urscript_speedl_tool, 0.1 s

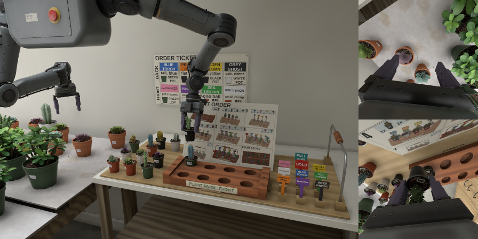R 36 386 1203, -14 96 -24, 87 0 -50, 56. L -583 325 1395, 0 100 0, -84 0 -55, 94. Base. Camera 567, -1 27 96, 100 3 0

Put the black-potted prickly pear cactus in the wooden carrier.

speedl(in_tool([-0.059, 0.104, 0.017, -0.18, -0.06, -0.66]), a=5) # right
rq_move(113) # right
speedl(in_tool([0.000, 0.000, 0.000, 0.00, 0.00, 0.00]), a=5) # left
rq_move(0) # left
set_base([0.000, 0.000, 0.00])
